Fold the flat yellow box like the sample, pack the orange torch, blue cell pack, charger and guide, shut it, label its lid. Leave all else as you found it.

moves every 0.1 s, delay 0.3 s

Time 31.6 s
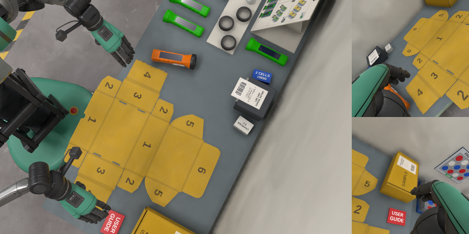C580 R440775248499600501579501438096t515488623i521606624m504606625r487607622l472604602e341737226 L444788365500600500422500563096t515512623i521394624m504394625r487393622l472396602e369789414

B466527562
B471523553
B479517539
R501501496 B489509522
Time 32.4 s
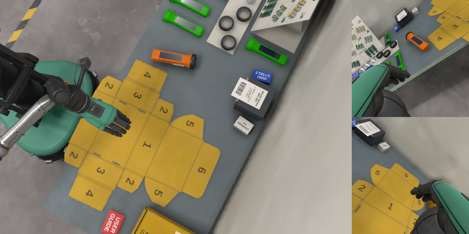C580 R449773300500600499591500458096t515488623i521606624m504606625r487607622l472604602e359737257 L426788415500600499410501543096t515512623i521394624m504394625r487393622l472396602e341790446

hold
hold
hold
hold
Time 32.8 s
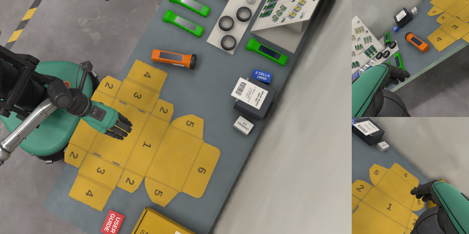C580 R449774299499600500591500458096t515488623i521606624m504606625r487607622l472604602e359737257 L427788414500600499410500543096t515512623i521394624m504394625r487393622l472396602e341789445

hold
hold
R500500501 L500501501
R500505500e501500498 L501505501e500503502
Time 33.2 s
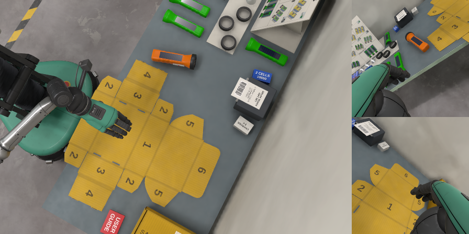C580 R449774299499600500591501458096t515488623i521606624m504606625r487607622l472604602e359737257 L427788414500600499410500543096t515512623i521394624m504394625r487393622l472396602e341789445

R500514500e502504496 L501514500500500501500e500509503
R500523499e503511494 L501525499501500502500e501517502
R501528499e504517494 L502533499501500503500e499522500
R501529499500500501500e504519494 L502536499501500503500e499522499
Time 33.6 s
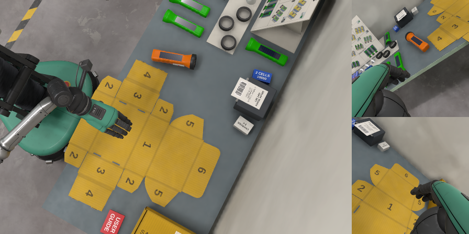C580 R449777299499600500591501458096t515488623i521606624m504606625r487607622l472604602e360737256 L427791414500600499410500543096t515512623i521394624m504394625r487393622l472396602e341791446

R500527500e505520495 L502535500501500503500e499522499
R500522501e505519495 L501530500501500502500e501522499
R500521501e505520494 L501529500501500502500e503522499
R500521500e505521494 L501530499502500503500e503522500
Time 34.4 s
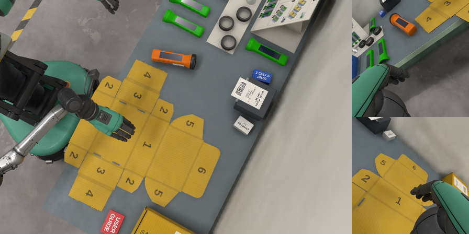C580 R449797299499600500591501458096t515488623i521606624m504606625r487607622l472604602e363753252 L428817414492600503410491543096t515512623i521394624m504394625r487393622l472396602e341808446

R499499501 Le502505500
L499499500500500500500
hold
R500502500
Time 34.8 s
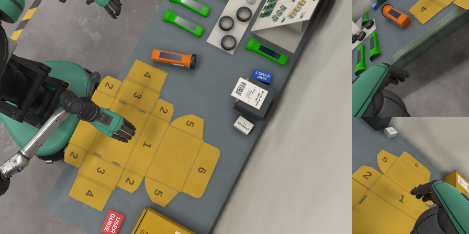C580 R449800299500600500591500458096t515488623i521606624m504606625r487607622l472604602e365757250 L428824414490599504411489543096t515512623i521394624m504394625r487393622l472396602e342814446

hold
hold
R499502502502500500500
R498503506505501501500e499500499
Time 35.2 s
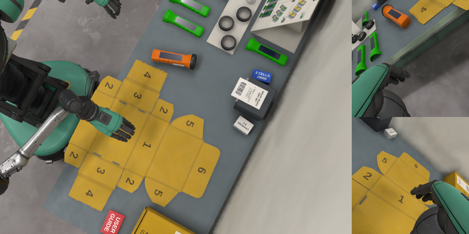C580 R449800299499600500591501458096t515488623i521606624m504606625r487607622l472604602e364757250 L428824414490599504411489543096t515512623i521394624m504394625r487393622l472396602e342814446

R498505510509501501500e499501499
R498506515513502502500e499503499
R496509521517503503500e498506498
R494508526522505504500e498508498 L500500500
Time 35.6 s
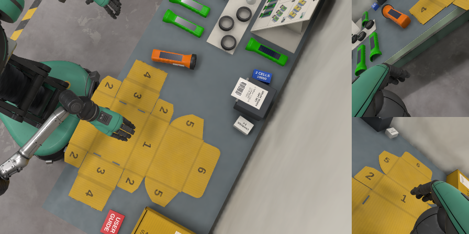C580 R449801301499600506590504457096t515488623i521606624m504606625r487607622l472604602e364757250 L428824414490599504411489543096t515512623i521394624m504394625r487393622l472396602e342814446

R493506531526506505500e497509497
R492504534531508506500e496511496
R492500538535510508500e496512496
R492494539538513510500e496513496
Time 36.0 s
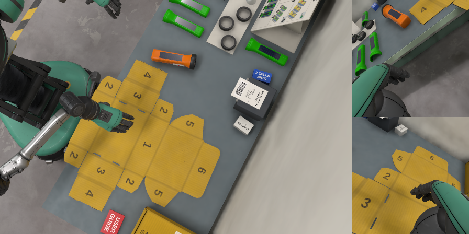C580 R447804313495594534587521455096t515488623i521606624m504606625r487607622l472604602e364760249 L428824414490599504411489543096t515512623i521394624m504394625r487393622l472396602e342813446

R493487540542515513500e495514496
R495481537545517516500e494516495
R498473533548519519500e493516495
R501468526549521523500e493517495
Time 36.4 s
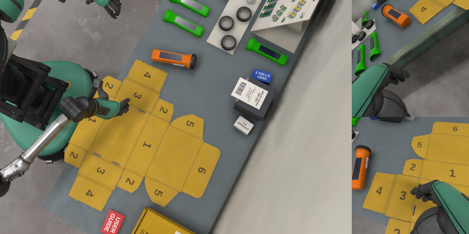C580 R444801330495564577574554460096t515488623i521606624m504606625r487607622l472604602e362765247 L428824414490599504411489543096t515512623i521394624m504394625r487393622l472396602e342814446

R505463518550522526500e492516496
R510462508550522529500e491517496
R515463498550521531500e491515496
R518468489548520532500e492514496
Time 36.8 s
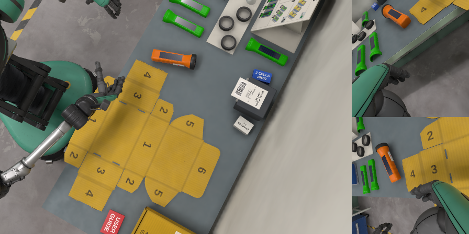C580 R445787342511503599545589492096t515488623i521606624m504606625r487607622l472604602e359771246 L428824414490599504411489543096t515512623i521394624m504394625r487393622l472396602e342814446

R521474482546519533500e492512496
R522482477543517533500e493511497
R523489474540516532500e494508498
R522497473537515531500e495506498
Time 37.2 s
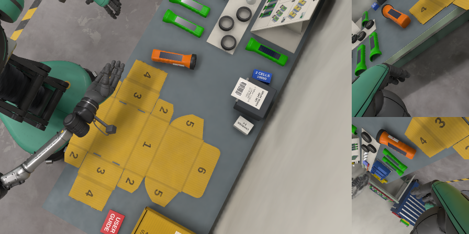C580 R453772338548455576510588546096t515488623i521606624m504606625r487607622l472604602e356776244 L428824414490599504411489543096t515512623i521394624m504394625r487393622l472396602e342814446

R522504472534514530500e495504498
R521513472532513530500e496504498
R519518472530513530500e497503498
R517524472529513531500e497502498
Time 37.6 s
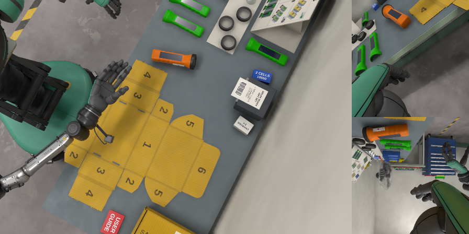C580 R463769326581454536493553584096t515488623i521606624m504606625r487607622l472604602e354778243 L428824414490599504411489543096t515512623i521394624m504394625r487393622l472396602e342813446

R515528472528513532500e497501498
R514533472527514532500
R512536470525515533500
R511537467524517533500e498501498
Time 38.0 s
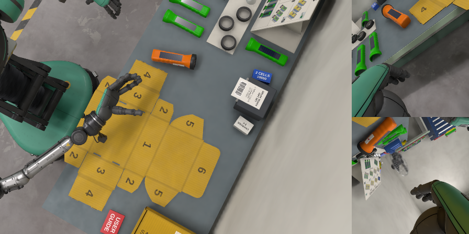C580 R472782312599490503497507600096t515488623i521606624m504606625r487607622l472604602e353779242 L428824414490599504411489543096t515512623i521394624m504394625r487393622l472396602e342813446

R508536462522519534500e498502499
R504538460519520536500e499505500
R499532457516520536500e500502501
R493527460513518535500e501503502
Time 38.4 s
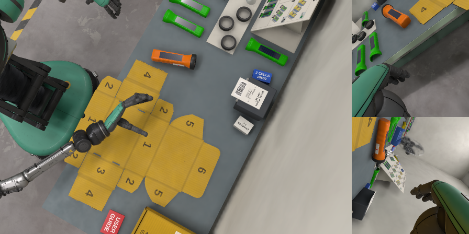C580 R475797299594531485521481596096t515488623i521606624m504606625r487607622l472604602e352780242 L428824414490599504411489543096t515512623i521394624m504394625r487393622l472396602e342814446

R488519465511515531500e501502502
R484515471509511529500e502502502
R480510476508508526500e502502502
R478506481508505524500e502502502
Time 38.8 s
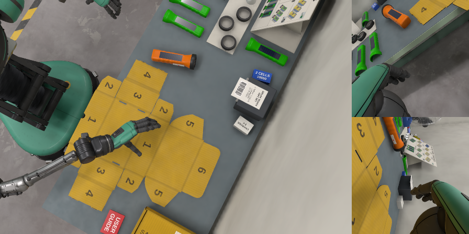C580 R471810282560576476555482582096t515488623i521606624m504606625r487607622l472604602e352781242 L428824414490599504411489543096t515512623i521394624m504394625r487393622l472396602e342814446

R476503485508503522500e501501501
R476501489508501520500e502501501
R477499491508499518500e502501502
R478498493507498516500e502501502
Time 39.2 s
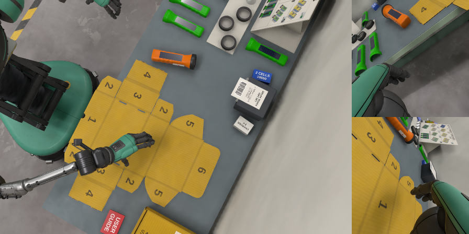C580 R462813275534592482564492577096t515488623i521606624m504606625r487607622l472604602e352782243 L428824414490599504411489543096t515512623i521394624m504394625r487393622l472396602e342814446

R479496496507498514500e501500502
R481496497506498512500e501500501
R484495498505498510500e501500501
R487497498504498508500e501501501
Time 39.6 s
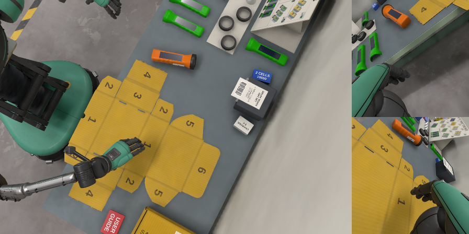C580 R452813273513599492563498577096t515488623i521606624m504606625r487607622l472604602e352782243 L428824414490599504411489543096t515512623i521394624m504394625r487393622l472396602e342814446

R490497499503498506500e501501501
R493498499502498504500
hold
hold
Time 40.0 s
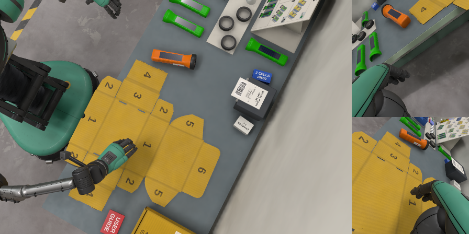C580 R446811272501600499561500579096t515488623i521606624m504606625r487607622l472604602e352782243 L428824414490599504411489543096t515512623i521394624m504394625r487393622l472396602e342814446

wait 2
L502499497499501500500
L506498489498503498500
L513497477496507496500
L519495464493510493500
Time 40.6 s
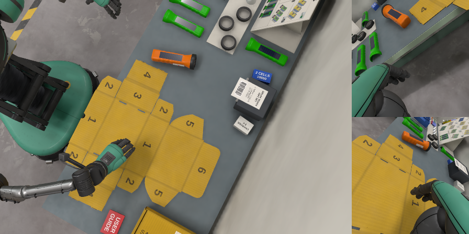C580 R445811272500600500560500580096t515488623i521606624m504606625r487607622l472604602e353782244 L428824414490599504411489543096t515512623i521394624m504394625r487393622l472396602e343814446

L523491451490514491500
L524487439489517489500
L522483430488519488500e538503499
L518480424487521488500e541500499
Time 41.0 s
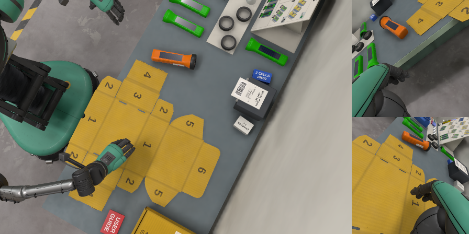C580 R445811272500600500560500580096t515488623i521606624m504606625r487607622l472604602e353782244 L434822403496600498415498553096t515512623i521394624m504394625r487393622l472396602e350815445

L512478421486522488500e543497498
L506478421486522488500e543495497
L499480424487521489500e542492497
L494483431489520491500e540488497
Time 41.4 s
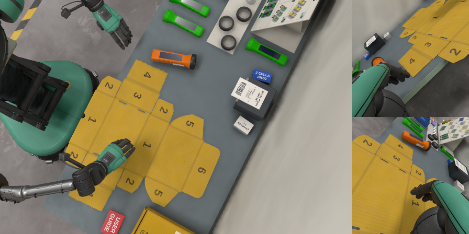C580 R445811272500600499560500580096t515488623i521606624m504606625r487607622l472604602e353782244 L442816375508598482434519572096t515512623i521394624m504394625r487393622l472396602e367815445

L490486439490518492500e536485498
L488491449492515493500e531484500
R499500500 L487496459493512495500e527484501
L489499468495510496500e522484502
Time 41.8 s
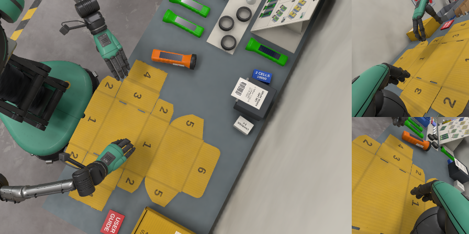C580 R445811272500600499560500580096t515488623i521606624m504606625r487607622l472604602e353782244 L441809345512593464459537583096t515512623i521394624m504394625r487393622l472396602e384810443

L491501476496508497500e518485502
L493501483497506498500e513487502
L495502489497504499500e509491501
L498501494e505494501
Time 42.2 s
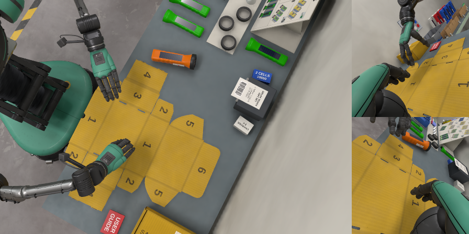C580 R445811272500600500560500580096t515488623i521606624m504606625r487607622l472604602e353782243 L436807329512589455477546586096t515512623i521394624m504394625r487393622l472396602e394804444

L499501497499501500500
hold
hold
hold
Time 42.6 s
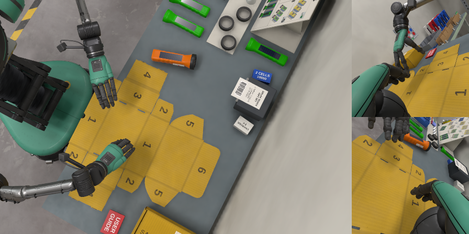C580 R445811272500600500560500580096t515488623i521606624m504606625r487607622l472604602e353782243 L435808326511587453480548585096t515512623i521394624m504394625r487393622l472396602e396802444

R501504502t500505501i500495501m500495500r500495500l500497502 L495503500t500495501i500505501m500506500r500506500l500504502
R501509504t500510503i500495502m500497501 L490508500t500489501i500511501m500511500r500511500l500508504
R502512506501500500500t500501500i500497501m500498500r500499500l500499501 L487511500t500489501i500512501m500512500r500512500l500508504
R502511506t499500500m500498500r500499500l500499501 L487511500t500487500i500512500m500512500r500512500
R502511506t500498500 L488511500t500497500i500501500m500501500r500506500l501505502
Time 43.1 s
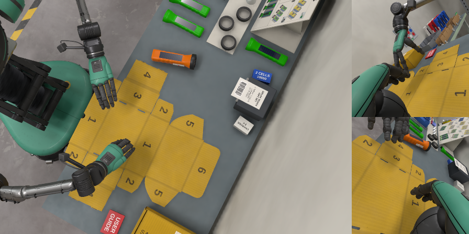C580 R445812273500600500560500580096t515491624i521602625m504604625r488604622l472603603e353783244 L433809326510587453481549585096t515509624i521398625m504397625r488397622l472398604e395802445

R501512506 L488511500t500488500i500505500m500503500r500506500l501507503
R501512506 L487511500t500497500i500502500m500502500r500502500l500507502
R502511506 L487511500t500496500i500504500m500505500r500504500
R502511506500500501500 L487511499i500503500m500505500
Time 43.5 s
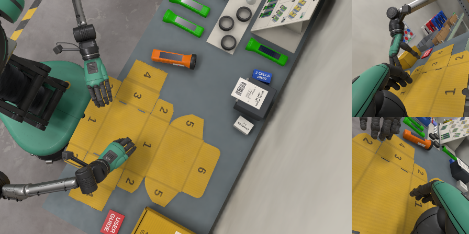C580 R446817275500600500560500580095t515492624i521601626m504601625r488602622l472601604e353785245 L429813326511587453481549585074t515497624i521409626m504408625r488410622l472406607e392803446

R502512506 L488511499t500490500i500505500m500502500
R501512506 L488511500t501475497i500512499m500505499
R501512506 L488511500t500497500i500502500m500502500
R502511506 L487510500500500499500t500510500i500497500m500501500
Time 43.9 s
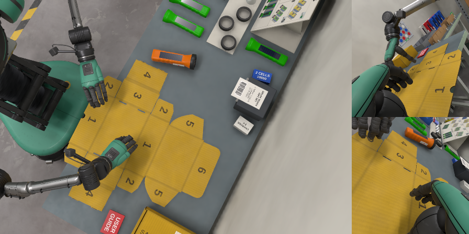C580 R447822277499600500560500580094t515493624i521601626m504601625r488602622l472601604e354787247 L423818326510587453481549585064t515492625i521413626m504413625r488414622l472412609e388804447

R502510505 L488510499
R501507503 L492507500
hold
hold
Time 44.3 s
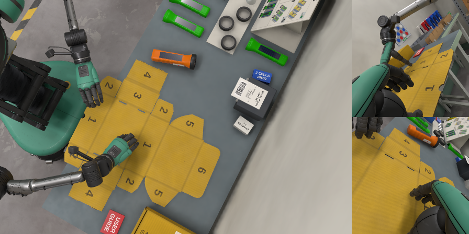C580 R448827280499600501560500580094t515493624i521601626m504601625r488602622l472601604e354789248 L418823325511587452481549585059t515489624i521416625m504415625r488414622l472412609e384806448

hold
R500506500
R500513500 L500502500
R500520500 L501515499501502500500
